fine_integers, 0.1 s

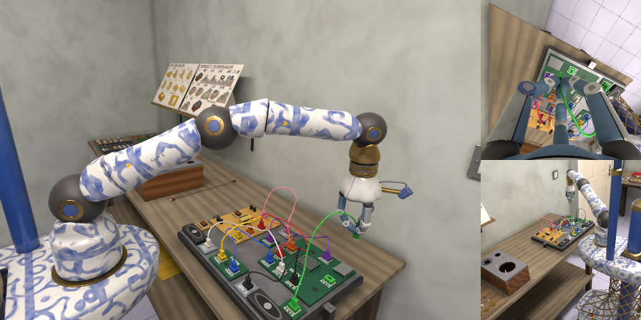R 605 -348 215, 9 -2 -100, -99 9 -9, 1, tips 0 -11 148, 6 4 146, -6 4 146. Base. Camera 17 -637 588, 57 75 -33, 80 -60 2
60489,-34807,21518,-20838,22738,-1177,138,0,-1077,14754,648,424,14578,-641,400,14581,0,0,0

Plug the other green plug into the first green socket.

57610,-33303,19284,-21301,23041,-80,0,0,-839,14650,551,267,14521,-576,262,14533,4,1,1
